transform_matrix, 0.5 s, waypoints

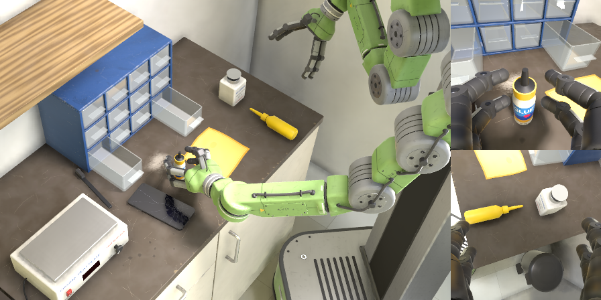R 239 -356 190, 55 12 -83, 48 -85 20, 126, tips 18 -74 147, 18 74 147, -18 74 147, -18 -74 147. L 566 -107 71, 43 -82 -37, -88 -47 1, 41, tips 19 29 146, 18 -27 146, -18 -27 146, -18 27 145. Camera 683 964 1405, -14 -63 -77, -99 13 7
right matrix: 0.681 0.482 0.551 0.239 0.506 -0.854 0.120 -0.356 0.529 0.197 -0.826 0.190; gripper: 0.126; thumb: 0.018 -0.074 0.147; index: 0.018 0.074 0.147; middle: -0.018 0.074 0.147; ring: -0.018 -0.074 0.147
left matrix: 0.183 -0.884 0.430 0.566 -0.327 -0.467 -0.821 -0.107 0.927 0.010 -0.375 0.071; gripper: 0.041; thumb: 0.019 0.029 0.146; index: 0.018 -0.027 0.146; middle: -0.018 -0.027 0.146; ring: -0.018 0.027 0.145

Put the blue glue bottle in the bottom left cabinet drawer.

right matrix: 0.680 0.481 0.552 0.239 0.506 -0.854 0.120 -0.356 0.530 0.198 -0.825 0.190
left matrix: 0.291 -0.879 0.377 0.572 -0.537 -0.476 -0.696 -0.113 0.792 0.000 -0.611 0.093; gripper: 0.039; thumb: 0.019 0.026 0.147; index: 0.018 -0.026 0.146; middle: -0.018 -0.026 0.146; ring: -0.018 0.026 0.146
